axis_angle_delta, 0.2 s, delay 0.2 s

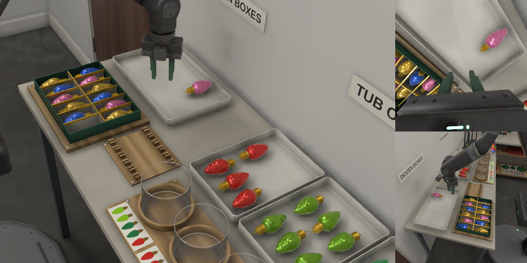R 648 -13 867, -1 0 -100, 79 -62 -1, 38. Base. Camera 54 -1092 1722, 42 63 -66, 85 -53 4

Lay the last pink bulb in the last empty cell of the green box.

position: 7.9 -0.9 -1.2; rotation: -0.01 -0.01 -1.00 44.4
base: 0.0 0.0 0.0
